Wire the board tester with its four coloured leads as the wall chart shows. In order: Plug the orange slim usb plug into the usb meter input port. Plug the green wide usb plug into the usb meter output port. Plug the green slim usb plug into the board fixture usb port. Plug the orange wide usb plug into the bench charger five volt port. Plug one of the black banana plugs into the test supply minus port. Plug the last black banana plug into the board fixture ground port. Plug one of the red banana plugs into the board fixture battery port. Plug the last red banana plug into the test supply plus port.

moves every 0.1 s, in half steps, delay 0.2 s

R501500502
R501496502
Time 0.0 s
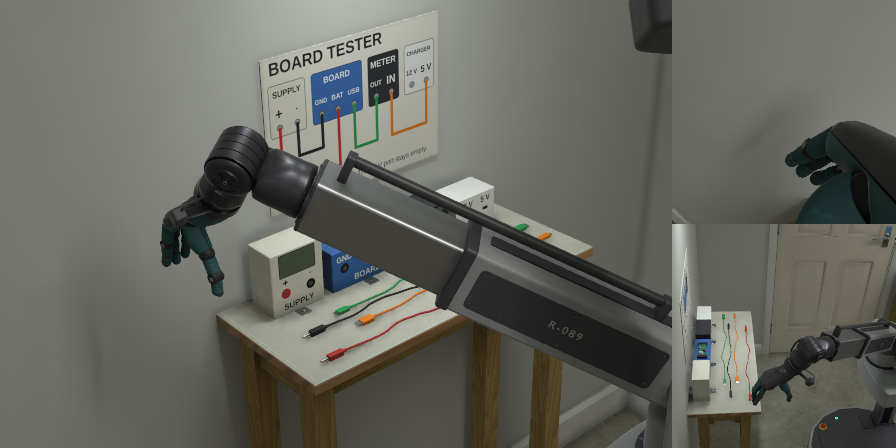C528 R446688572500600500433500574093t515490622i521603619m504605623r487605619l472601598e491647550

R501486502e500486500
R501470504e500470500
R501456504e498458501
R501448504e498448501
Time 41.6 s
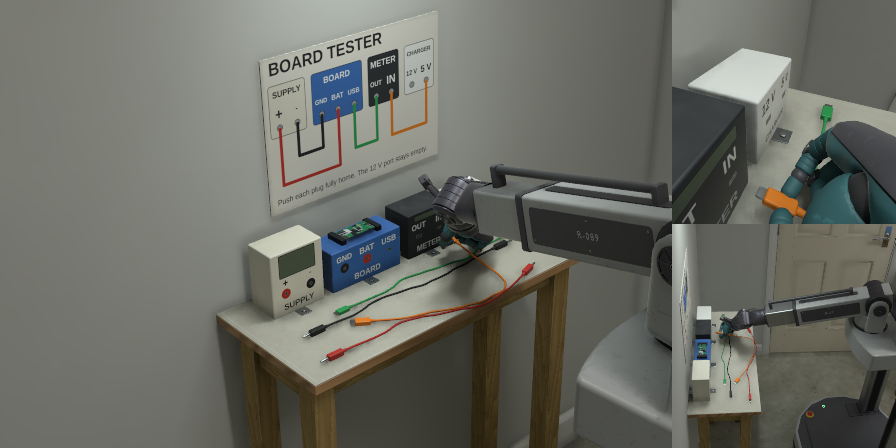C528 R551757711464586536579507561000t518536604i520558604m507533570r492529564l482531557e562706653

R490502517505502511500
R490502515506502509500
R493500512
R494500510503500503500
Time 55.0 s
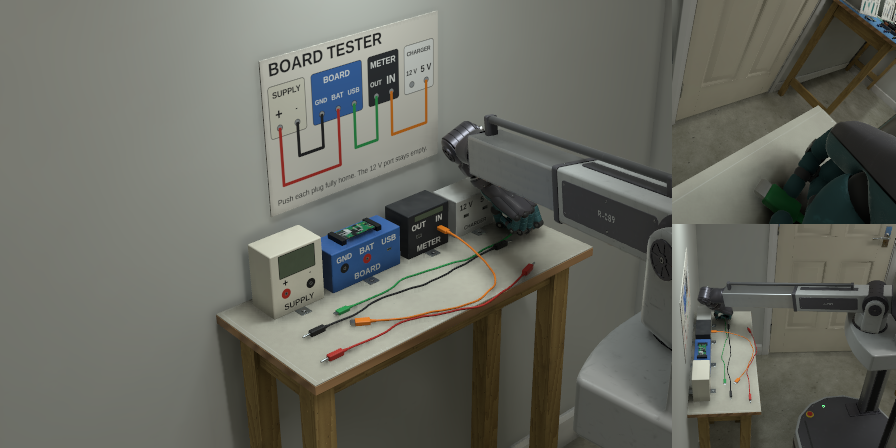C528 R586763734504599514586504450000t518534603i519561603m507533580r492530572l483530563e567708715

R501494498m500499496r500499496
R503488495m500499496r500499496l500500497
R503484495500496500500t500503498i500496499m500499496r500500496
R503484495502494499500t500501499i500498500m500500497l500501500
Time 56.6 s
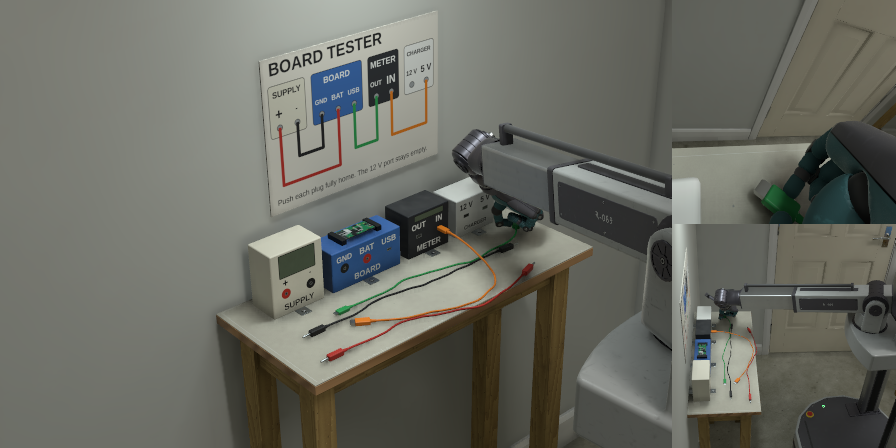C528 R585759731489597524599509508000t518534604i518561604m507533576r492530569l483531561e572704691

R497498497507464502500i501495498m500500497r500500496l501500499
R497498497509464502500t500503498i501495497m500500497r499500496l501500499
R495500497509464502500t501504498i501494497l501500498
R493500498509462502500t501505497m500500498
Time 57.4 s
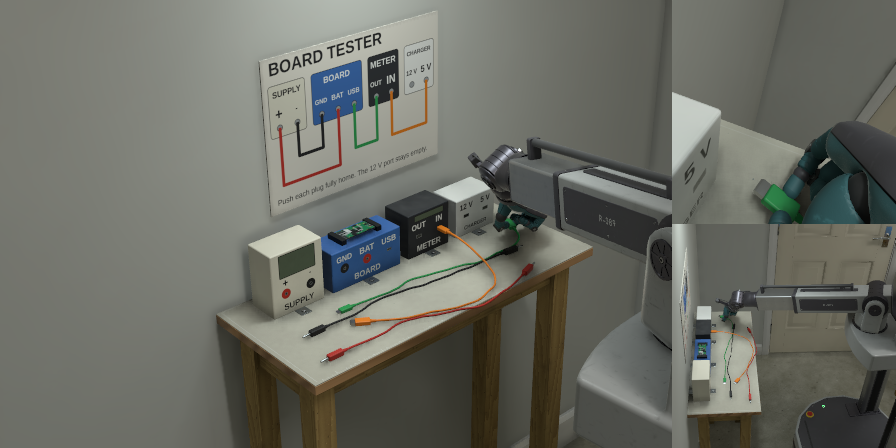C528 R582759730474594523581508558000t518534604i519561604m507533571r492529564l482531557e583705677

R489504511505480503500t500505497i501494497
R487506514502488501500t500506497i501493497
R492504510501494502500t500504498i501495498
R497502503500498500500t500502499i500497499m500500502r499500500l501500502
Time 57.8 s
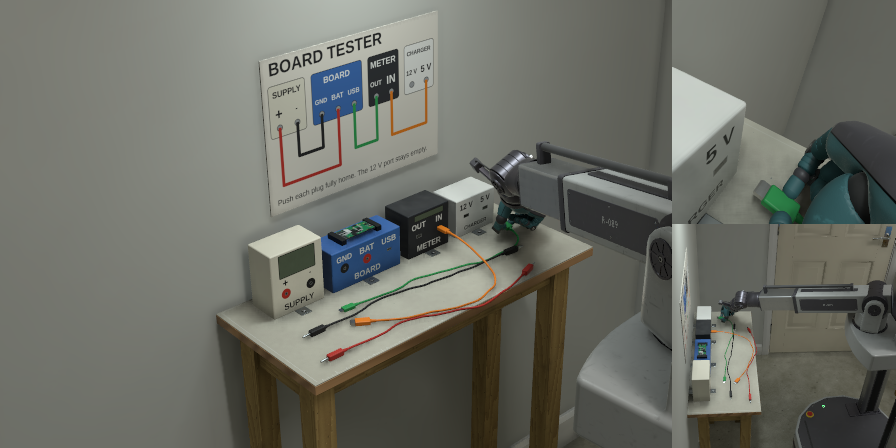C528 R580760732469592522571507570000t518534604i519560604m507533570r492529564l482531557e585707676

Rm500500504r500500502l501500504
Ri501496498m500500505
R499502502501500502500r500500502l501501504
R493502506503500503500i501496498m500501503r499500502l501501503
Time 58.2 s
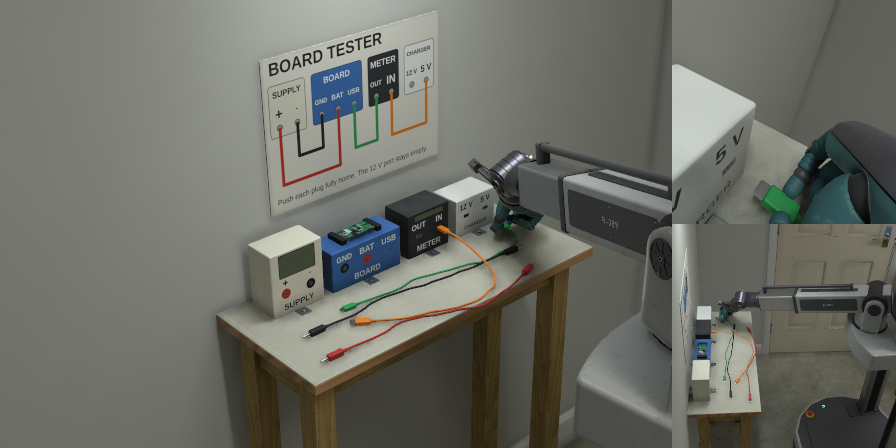C528 R579760733469592522570507571000t518534605i518561605m507533574r492529566l483530559e585707677

R489504511506500507500m500501503l501501503
R487504512506498507500r500500501l501500503
R490504511505498505500
R492504508
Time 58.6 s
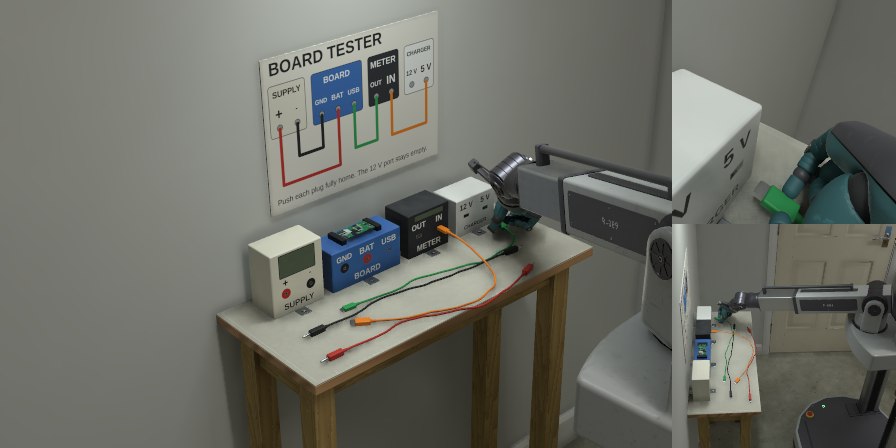C528 R577761734465591525570507571000t518534605i519561605m507534577r492529569l483531562e585708677

R494504508
R494504508501500502500
R494502508
R495504505
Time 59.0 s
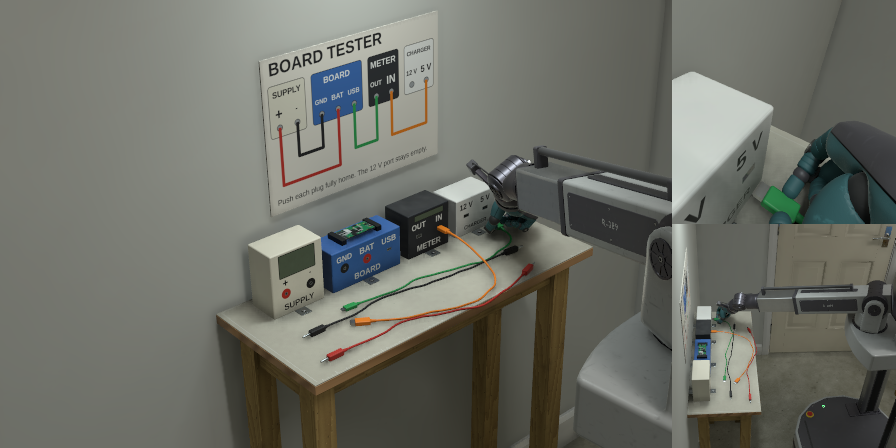C528 R576762736464590526569507572000t518534605i519561605m507534578r492529570l483531562e585709678

R495504503
R495504505
R495506505
R497506505
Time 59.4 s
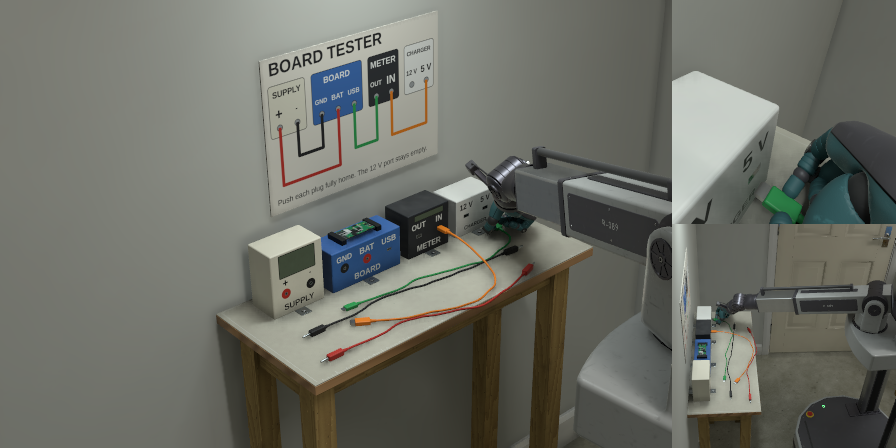C528 R575762737464589526569507572000t517534604i519561604m507534578r492529570l483531562e584710679

R497504505
R497504505
R497506503m500500499r499500498l501500500
R497504503
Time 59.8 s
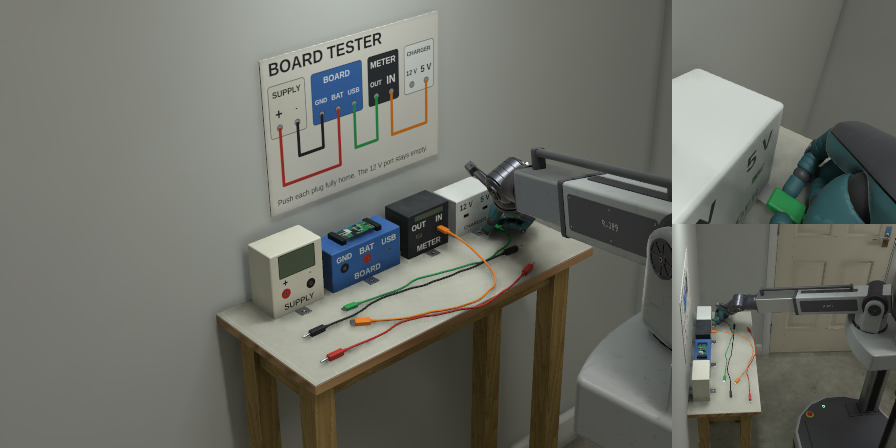C528 R575763737464589526569507572000t517534605i519560604m507534578r492529570l483531562e584711679

Rm500499498r500500497l501500499
hold
hold
R498500501t501507496i501493497l501501501
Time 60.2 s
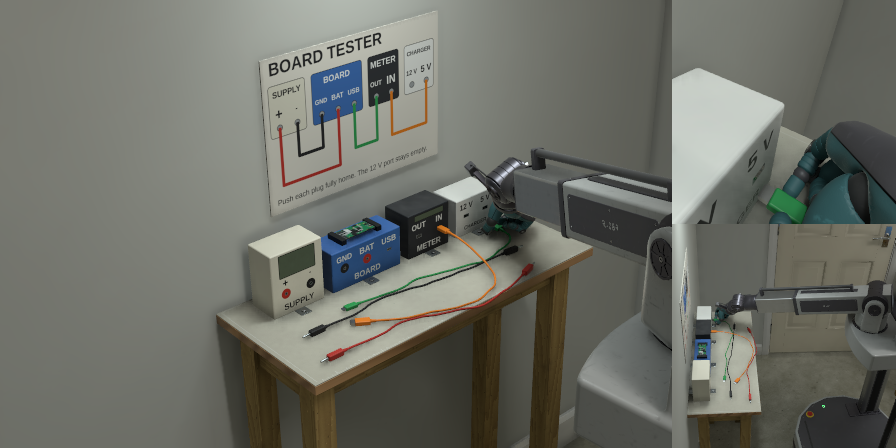C528 R575763737464589526569507572000t518534605i519560604m507533576r492529569l483531561e584711679

R499496498t502513493i502488493
R501492498t502516490i503485490m500500498r499500497l500500499
R505488495502500501500t502514492i503487492m500500497r499500496l500500498
R510480489505500505500t501510495i502491495m500499496l500500497
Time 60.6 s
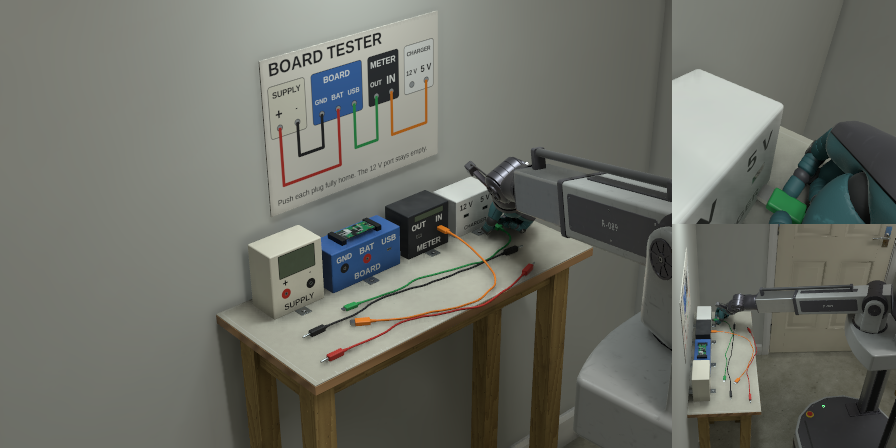C528 R575762737464589526569507572000t518534604i519559603m507533575r492529568l483531561e584710679

R512470482508500506500t500508497i501493497m500500496r500500496
R514456474513500509500t500508496
R507448465513500511500l501500499
R479452452511500510500
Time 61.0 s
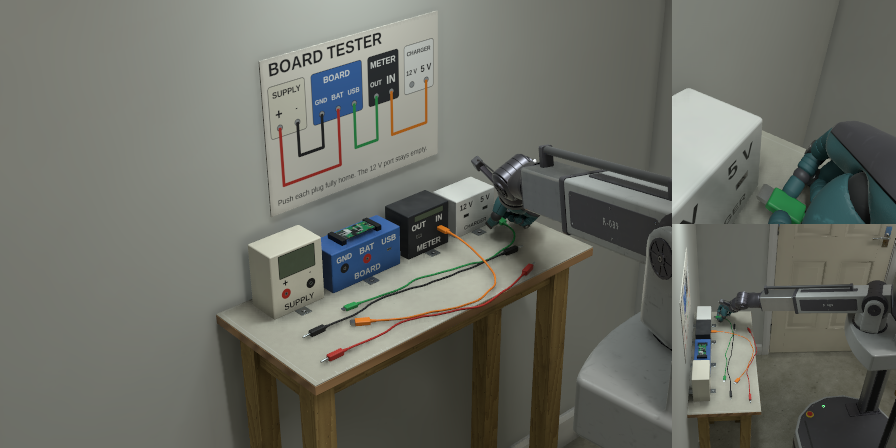C528 R577756733460586532569506572000t518534605i519560604m507533570r492529564l482531557e588706672

R447462442t501509495i502491495
R428472434t501510494i502490494
R422480434t501512494i502488493
R422494434t502513493i503487492
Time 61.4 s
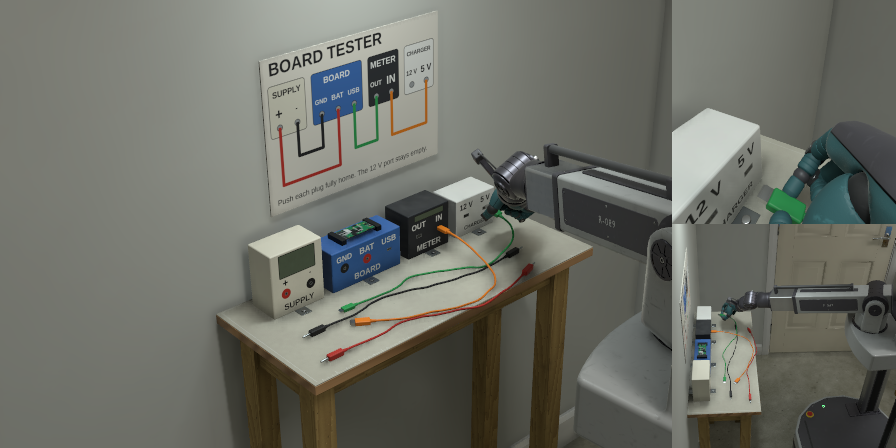C528 R569747722456583536569505572000t518534604i519560604m507533570r492529564l482531557e583700659

R422508434t502515492i503486491
R425522437t502517490i503485490
R429530445
R438534461t502515491i503487491
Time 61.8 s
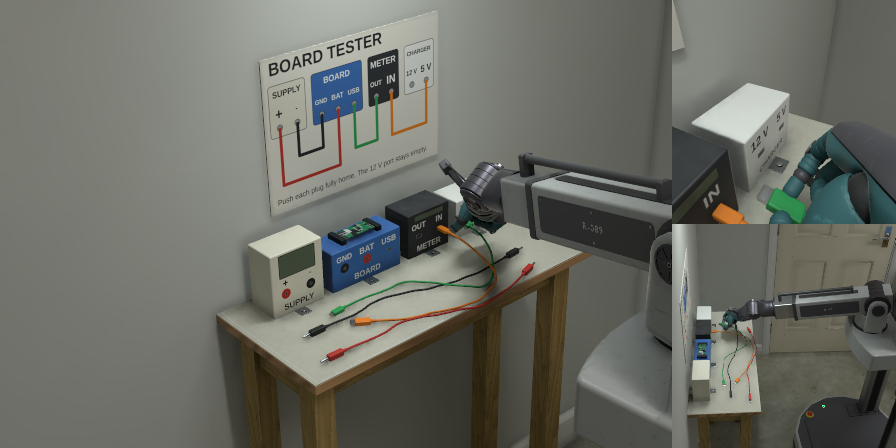C528 R553748708457583536569505572000t518535604i519559604m507533570r492529564l482531557e570701647

R449534479t502513493i501488493
R464530497t502508495i501493496m500500499r500500498l501500500
R477526508t502508496
R490516511r500500499
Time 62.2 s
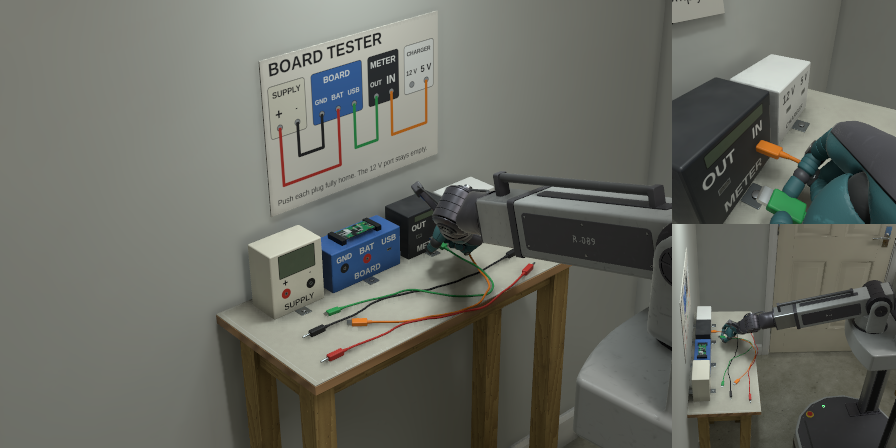C528 R542754702457583536569505572000t517534605i519560604m507533570r492529564l483531557e561706643

hold
hold
hold
hold
hold
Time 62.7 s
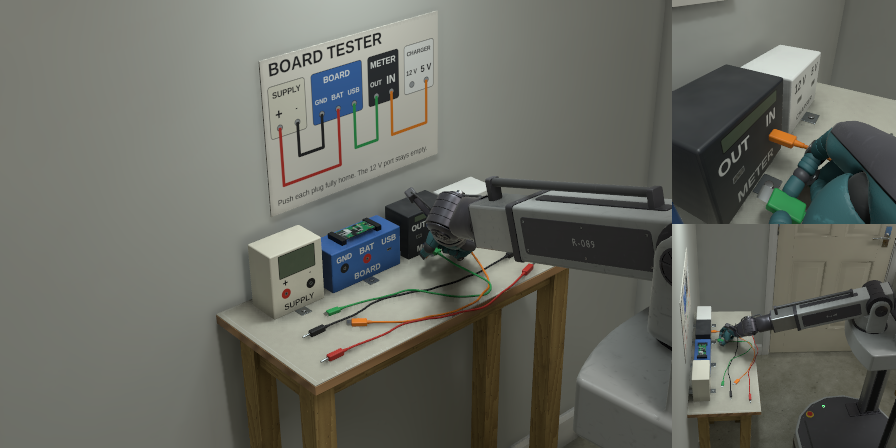C528 R540756703456583536569505572000t518534605i519560604m507533570r492529563l483531556e559708644

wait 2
R496500507503504503500
R491500513505508505500
R490500515506510507500
R490500515504510507500
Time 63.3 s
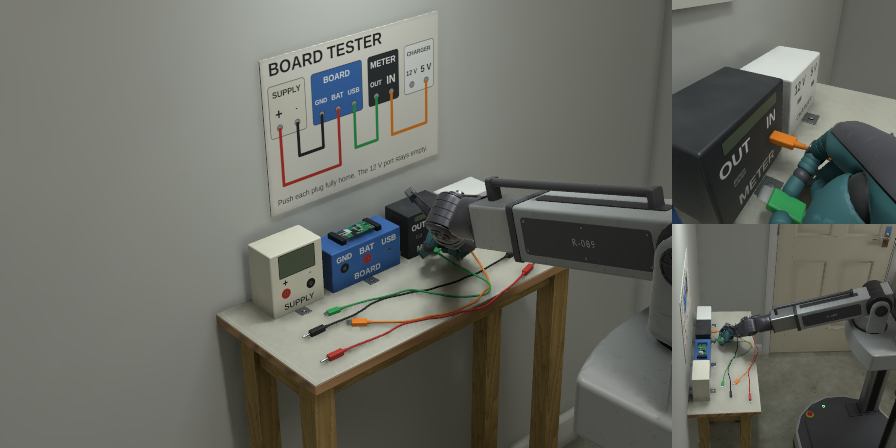C528 R540756704456581538571505571000t518534605i519560604m507533570r492529563l483531556e558709645

R491500513503508505500
R494500510
R494500508
R494500508
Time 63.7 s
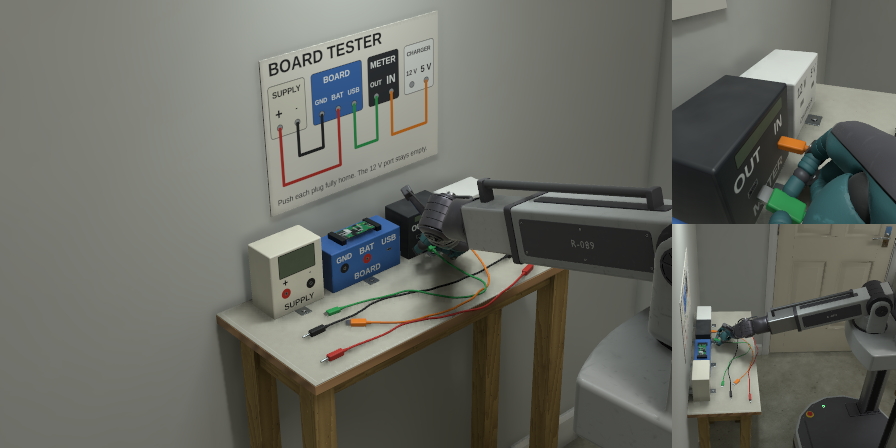C528 R538756707455578543574506567000t518534605i519560604m507533570r492529563l483531556e556709646

R495498505
R497496503
R498496501
R496496501
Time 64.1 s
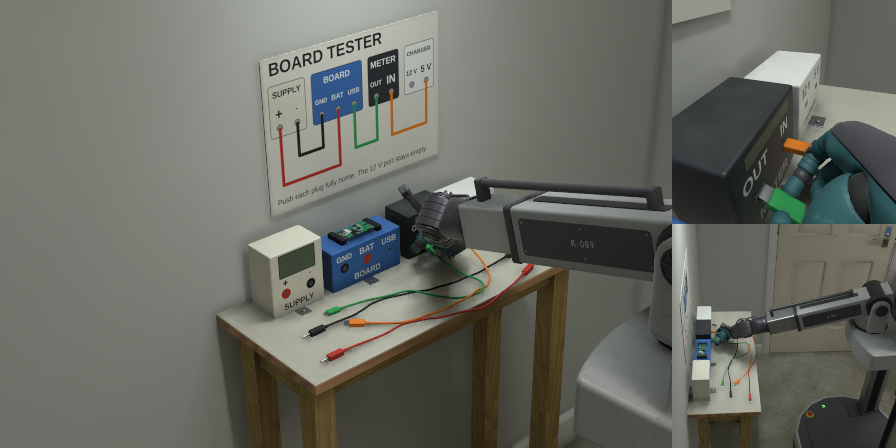C528 R537755708455578543574506567000t518534605i519560604m507533570r492529563l483531556e555709647

R496496501t501508496
R496496501497500497500t501509495i502491495l501500501
R498496501492500494500t501510494i502490494
R499496502490500492500t501512493i502488493
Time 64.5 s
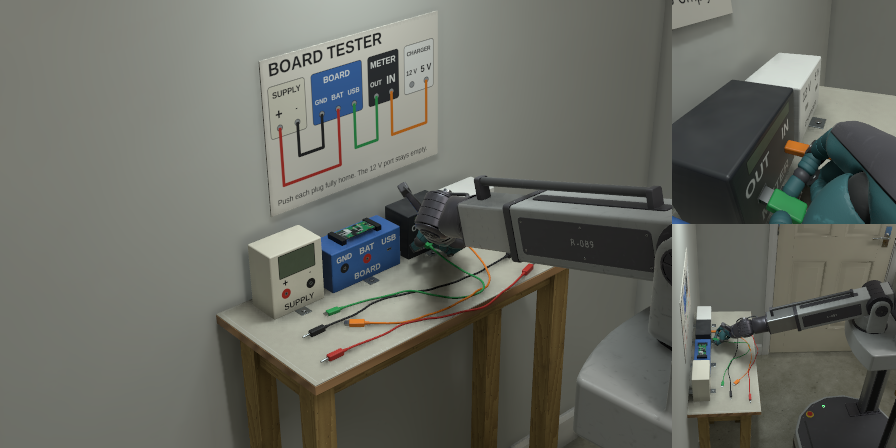C528 R537755708456579542574506567000t518534604i519560604m507533570r492529563l483531556e555708647

R499496502487500491500t502513492i503487492
R499496502485500490500t502515491i503485491
R499498502484500488500t502516490i503484490
R499498502486500487500
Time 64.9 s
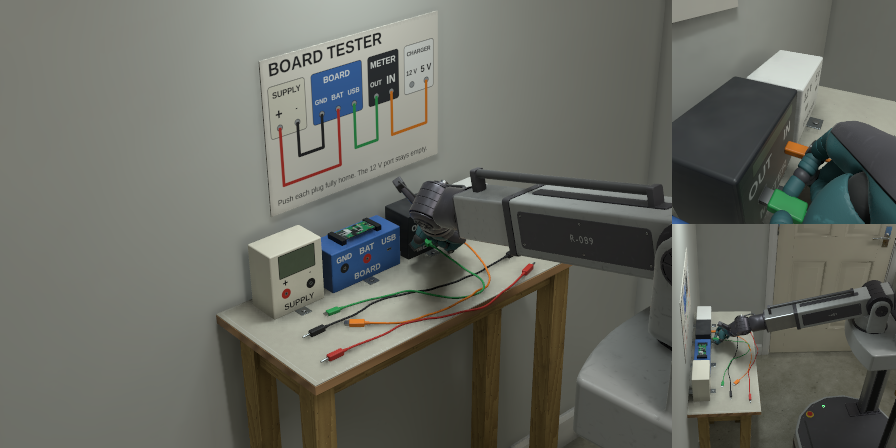C528 R537754707461585535575507566000t517535604i519560604m507533570r492529563l483531556e552705650

R499496502486500487500
R497496503487500489500
R497498503489498490500
R496500501492498494500
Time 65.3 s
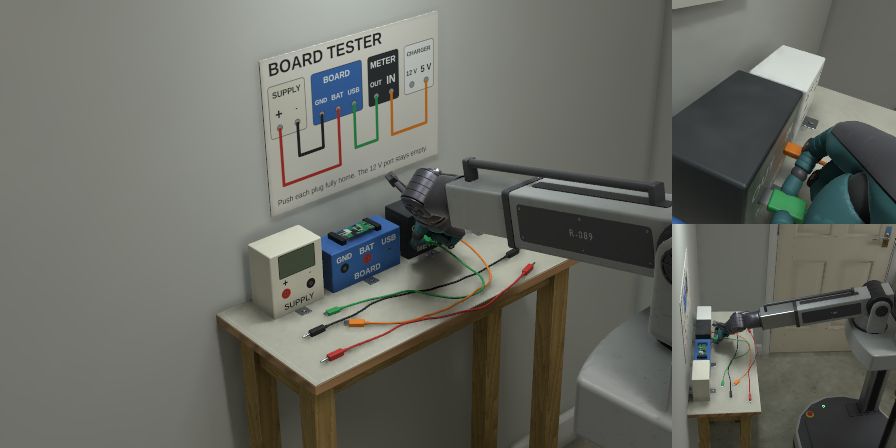C528 R537753707469591527576507565000t517535604i520560604m507533570r492529563l483531556e549702654

R498500501495500497500
hold
hold
R494500502t503519488i502482487m500500501
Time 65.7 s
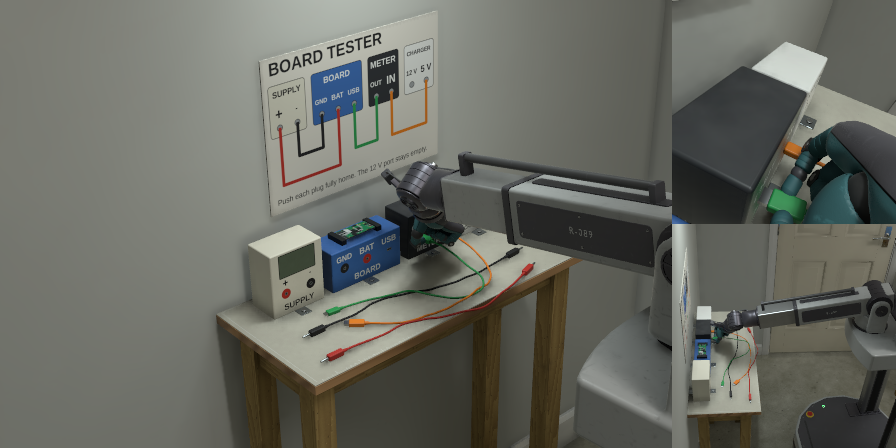C528 R538753707471593523576507565000t517535604i520560604m507533570r492529563l483531556e548701655

R492500502t504522485i503480484
R491500505i503479484
R489502507i504479484
R489502507m500500499
